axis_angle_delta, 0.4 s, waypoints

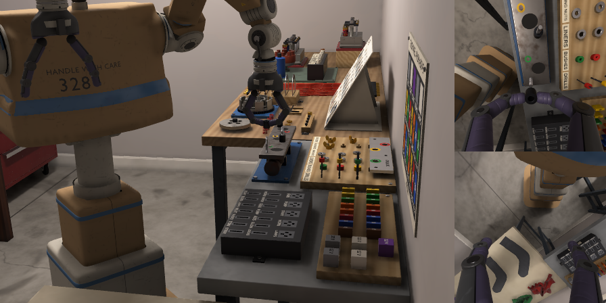R 278 -154 1175, 0 0 -100, 0 100 0, 126, tips 0 -74 146, 0 74 147. L 256 385 982, 0 0 -100, 80 60 0, 12, tips 0 16 130, 0 -13 130. Base. Camera 1426 -536 1403, -79 53 -31, 57 82 -3

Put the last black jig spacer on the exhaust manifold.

right position: 0.0 0.0 0.0; rotation: 0.38 -0.57 0.73 0.1; thumb: 0.0 0.0 0.0; index: 0.0 0.0 0.0
left position: 0.0 0.0 -1.5; rotation: -0.78 0.62 0.11 0.1; gripper: 0.0; thumb: 0.0 -0.7 -0.4; index: 0.0 1.1 -0.6
base: 0.0 0.0 0.0
